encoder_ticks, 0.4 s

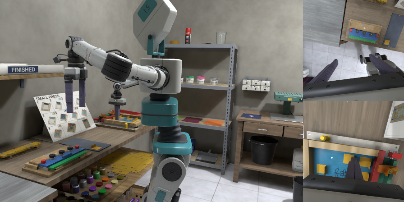R joints 61 84 -79 95 -95 72 -59, 381 -509 831, 0 0 -100, 94 -34 -1, 0. L joints 112 70 -90 114 -74 105 -134, 380 330 1079, 0 0 -100, 0 -100 0, 128. Torso joints 383. Base. Camera -7 1341 1275, 7 -99 -15, -100 -7 3
2740,2999,1147,3126,972,2871,1382,0,3323,2842,1019,3346,1201,3245,527,128,383,0,0,2048

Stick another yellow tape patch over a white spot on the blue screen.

2739,2997,1148,3122,972,2871,1380,12,3322,2842,1019,3346,1201,3244,527,128,383,0,0,2048
